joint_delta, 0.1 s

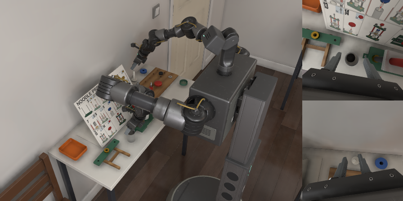R joints 94 29 -124 63 -33 5 -64, 764 -308 123, 50 16 -85, 29 -96 0, 33. L joints 100 12 -129 127 -66 -36 25, 465 157 92, 43 3 -90, 5 -100 0, 68. Torso joints 744. Base. Camera -260 1092 1322, 40 -64 -66, -85 -53 -1

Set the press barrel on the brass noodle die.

R500500500499500500500500 L493499498495502495497500 B500500500
